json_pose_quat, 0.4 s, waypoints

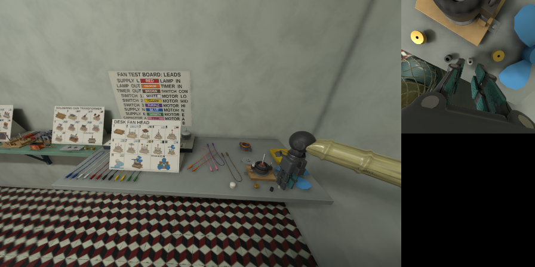R 608 -400 53, 1 0 -100, 17 -99 0, 26. Base. Camera 142 0 557, 89 1 -46, 1 -100 0
{"arm": {"position": [0.608, -0.400, 0.053], "rotation": [0.002, -0.996, -0.085, -0.004], "gripper": 0.026}, "base": [0.000, 0.000, 0.000]}

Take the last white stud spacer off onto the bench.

{"arm": {"position": [0.632, -0.371, 0.131], "rotation": [-0.002, -0.989, 0.151, -0.001]}}
